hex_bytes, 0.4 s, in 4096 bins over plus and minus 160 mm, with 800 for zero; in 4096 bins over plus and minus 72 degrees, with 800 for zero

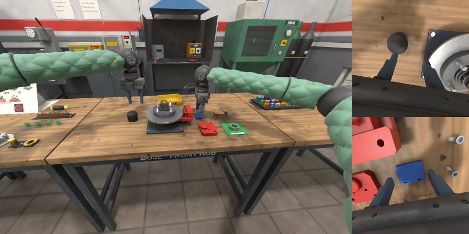R 140 367 663, 0 100 0, -9 0 100, 72. L -212 290 625, 0 100 0, 100 0 -6, 52. Base. Head -6 31. Camera 410, 0 53 85, 100 0 0

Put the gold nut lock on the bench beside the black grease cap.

7F47FE801800800800581788BF26388047FF83485D800800800800800
